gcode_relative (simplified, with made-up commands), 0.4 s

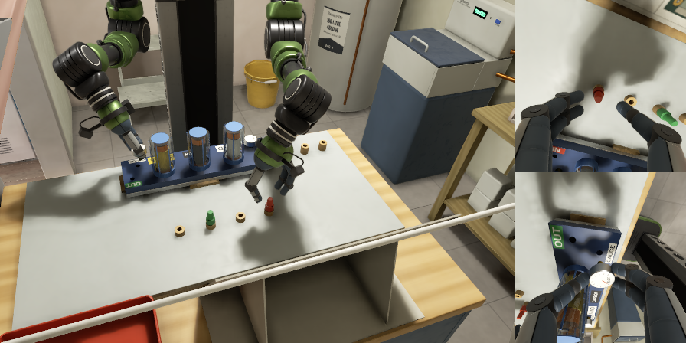R 418 -225 98, -11 32 -94, -95 -32 1, 28, tips 0 -22 145, 12 23 146, -12 23 146. L 619 58 85, 1 0 -100, 32 -95 0, 46, tips 0 32 146, 12 -31 147, -12 -31 147. Base. Camera 1239 -172 722, -72 23 -66, 26 96 5

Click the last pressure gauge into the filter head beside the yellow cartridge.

T1 G91 G1 X4.3 Y-7.7 Z-9.0 A-1.0 B1.9 C-0.6 S13.9
T2 G91 G1 X0.0 Y0.0 Z0.0 A0.0 B0.0 C0.0 S46.1
